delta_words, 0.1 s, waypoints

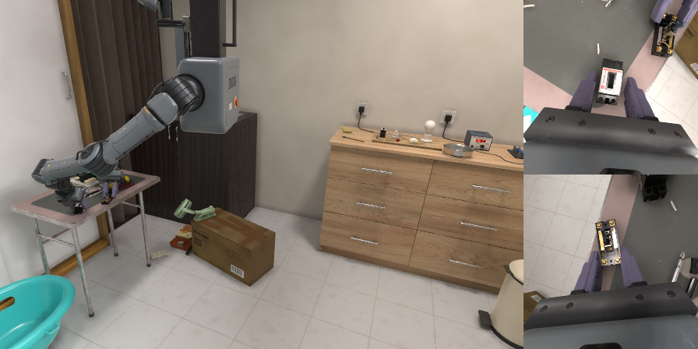R -714 715 1430, 3 77 -64, -100 0 -4, 31. L -789 705 1295, -2 82 57, 100 0 4, 45. Base. Camera 733, 1 38 93, 100 -3 0

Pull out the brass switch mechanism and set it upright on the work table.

R left 1 down 1 tipaway 0 close 31 L right 1 up 14 tipaway 0 B500500500
